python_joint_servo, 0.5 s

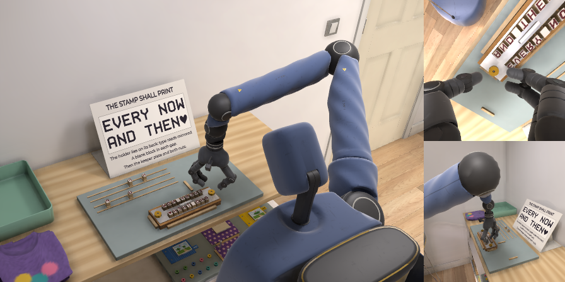R joints 120 35 -117 125 -70 15 138, 620 -147 90, 0 0 -100, 78 62 0, 44, tips 0 -34 163, 15 32 161, -15 32 161. Torso joints 550. Base. Camera -498 650 1310, 66 -46 -60, -54 -84 6
arm.servo_j([2.103, 0.620, -2.040, 2.178, -1.214, 0.270, 2.402])
arm.gripper.move(0.044)
arm.move_thumb(0.000, -0.034, 0.163)
arm.move_index(0.015, 0.032, 0.161)
arm.move_middle(-0.015, 0.032, 0.161)
torso.move(0.550)
base.move(0.000, 0.000, 0.000)

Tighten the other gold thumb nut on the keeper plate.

arm.servo_j([2.137, 0.604, -2.085, 2.181, -1.175, 0.279, 1.424])
arm.gripper.move(0.031)
arm.move_thumb(0.000, -0.029, 0.159)
arm.move_index(0.015, 0.026, 0.160)
arm.move_middle(-0.015, 0.026, 0.160)
